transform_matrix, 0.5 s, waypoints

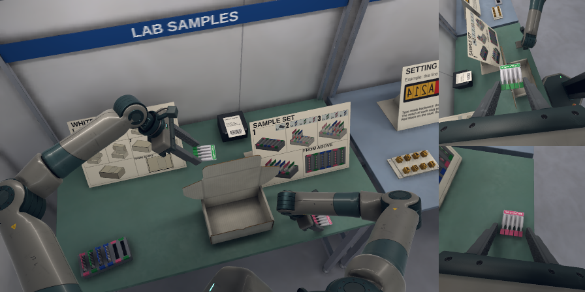R 468 -447 19, -1 -57 -82, -100 3 0, 71. L 619 -27 423, -6 -57 -82, -99 11 0, 56. Base. Camera 13 33 1292, 57 -13 -81, -24 -97 -2
right matrix: -0.022 -1.000 -0.014 0.468 -0.818 0.026 -0.575 -0.447 0.575 -0.001 -0.818 0.019; gripper: 0.071
left matrix: -0.087 -0.994 -0.064 0.619 -0.813 0.108 -0.573 -0.027 0.576 0.002 -0.817 0.423; gripper: 0.056
base: 0.000 0.000 0.000

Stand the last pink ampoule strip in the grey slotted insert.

right matrix: -0.021 -1.000 -0.013 0.468 -0.819 0.025 -0.573 -0.447 0.574 -0.001 -0.819 0.018; gripper: 0.062
left matrix: -0.087 -0.994 -0.064 0.618 -0.813 0.108 -0.573 -0.027 0.576 0.002 -0.817 0.423; gripper: 0.050
